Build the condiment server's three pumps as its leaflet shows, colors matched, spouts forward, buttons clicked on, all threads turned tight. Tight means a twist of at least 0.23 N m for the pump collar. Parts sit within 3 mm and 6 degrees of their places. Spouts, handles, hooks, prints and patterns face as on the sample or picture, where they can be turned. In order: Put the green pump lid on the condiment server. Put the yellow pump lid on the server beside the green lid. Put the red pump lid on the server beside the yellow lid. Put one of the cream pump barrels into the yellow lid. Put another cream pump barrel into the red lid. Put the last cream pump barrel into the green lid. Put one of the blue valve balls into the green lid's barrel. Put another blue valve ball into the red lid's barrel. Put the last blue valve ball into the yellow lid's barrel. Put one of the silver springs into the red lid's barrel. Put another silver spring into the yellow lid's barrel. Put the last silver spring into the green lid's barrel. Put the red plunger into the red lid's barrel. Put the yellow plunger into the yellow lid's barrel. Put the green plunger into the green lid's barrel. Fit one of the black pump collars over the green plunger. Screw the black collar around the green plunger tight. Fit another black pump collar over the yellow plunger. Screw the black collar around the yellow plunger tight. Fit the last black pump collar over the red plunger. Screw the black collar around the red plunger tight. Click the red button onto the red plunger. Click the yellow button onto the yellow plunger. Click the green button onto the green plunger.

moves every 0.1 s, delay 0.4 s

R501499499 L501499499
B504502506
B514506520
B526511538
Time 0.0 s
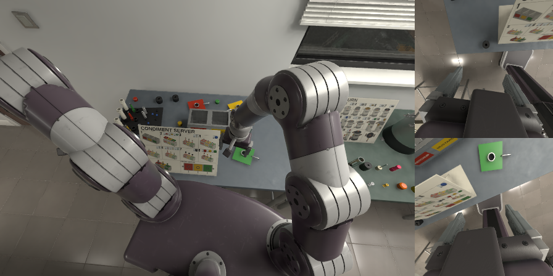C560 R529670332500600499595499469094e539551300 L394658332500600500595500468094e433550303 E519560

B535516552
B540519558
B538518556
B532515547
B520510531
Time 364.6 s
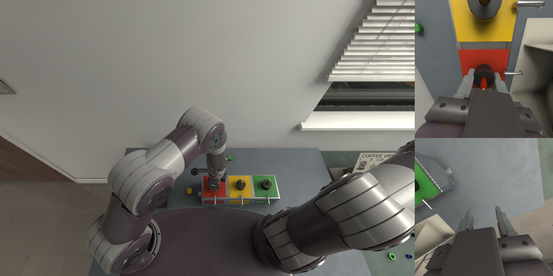C555 R610690292500600500596500473052e597564285 L510705328499600500471499404043e497580313 E500555

L502500499500554499500
L502500499500552499500
L502500499500549499500
L502500499500542499513
L502500499500526499500
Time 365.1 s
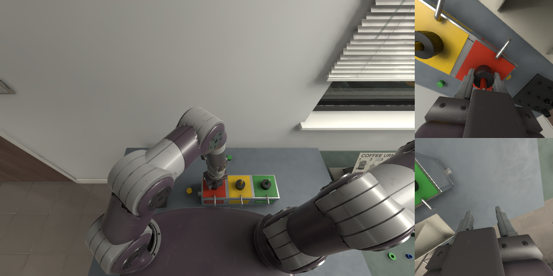C555 R610690292500600500596500473052e596564286 L510705328499600500404499471042e497580313 E500555

hold
L499499499500501500500
hold
hold
hold
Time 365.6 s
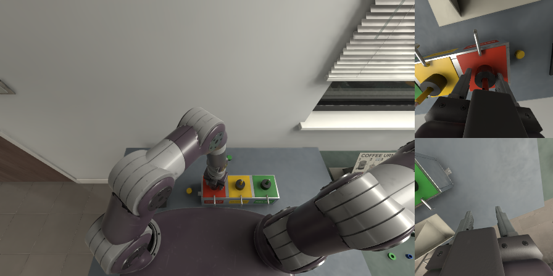C555 R610690292500600500596501473052e596564286 L510705328500600500408500539055e497581313 E500555

hold
L499500499500482500500
L499499499500464500500
L499499500500454500500
L499499500501449500500
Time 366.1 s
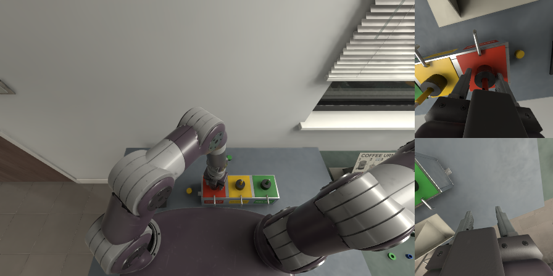C555 R609690292500600500596500473052e596564286 L510705328500600500408500539055e497581313 E500555

L499500499501447500500
L499499499500447500500
L499499499500447501500
L499499499500447501500
L499500499500447500500
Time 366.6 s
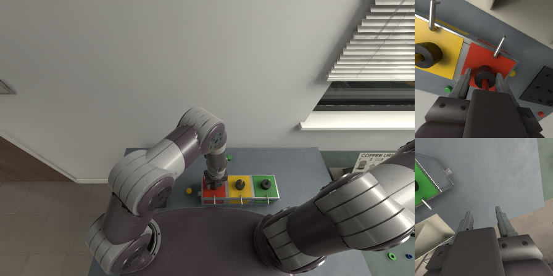C555 R609690292500600500596500473052e596564286 L510705328500600500405500468055e497581313 E500555

L499500500500447500500
L499499499500446500500
L499499499501447500500
L499499499501447501500
L499499499500448501500
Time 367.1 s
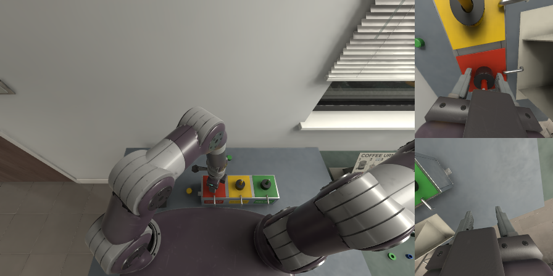C555 R609690292500600500596500473052e596564286 L510705328500600500475500403055e497581313 E500555

L499499499500448500500
L499500499500446500500
L499500499500446500500
L499499500500447500500
L499499499501447500500
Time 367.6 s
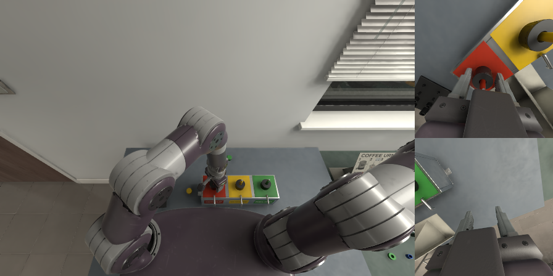C555 R609690292500600500596500473052e596564286 L510705328499600500566500425055e497581313 E500555

L499499499501447500500
L499500499500447500500
L499499500500447500500
L499499499500447500500
L499499499500447500500
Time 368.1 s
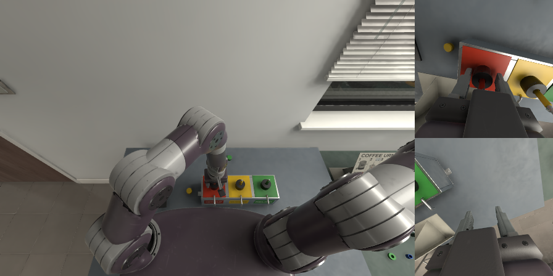C555 R609690292500600500596500473052e596564286 L510705328500600500599500514055e497581313 E500555

L499500499500447501500
L499500499501447501500
L499499499501451500500
L499499499500458500500
L499499499500475500500
